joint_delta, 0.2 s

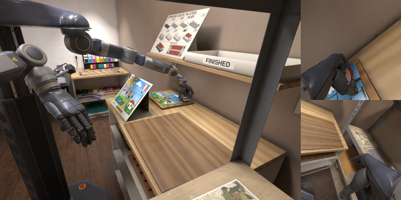R joints 32 77 -95 136 40 -103 98, 343 -80 183, 0 0 -100, 100 0 0, 96, tips 15 -12 123, 21 106 124, 4 106 125, -13 107 122, -28 104 102. L joints 67 74 -101 30 79 -35 20, 504 708 33, 0 0 -100, -67 -74 0, 28, tips 16 -18 107, 16 -77 108, 7 -45 64, -10 -42 57, -22 -42 52. Torso joints 632. Base. Camera 707 -346 458, -38 84 -39, 91 42 1

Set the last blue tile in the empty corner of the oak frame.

Rt500500500 L500495505487502502487485t500496498i500505499m500500500r500500500l501501500 B500500500
